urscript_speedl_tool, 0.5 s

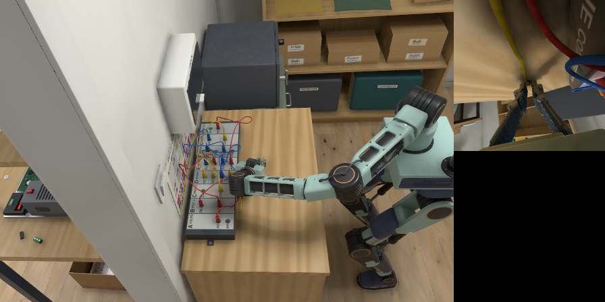R 16 1221 982, 29 57 77, -93 -1 36, 12. Base. Camera 2005, -7 75 65, 100 10 0

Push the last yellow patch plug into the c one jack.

speedl(in_tool([-0.055, 0.016, -0.065, -0.10, 0.23, 0.21]), a=5)
rq_move(255)
set_base([0.000, 0.000, 0.000])
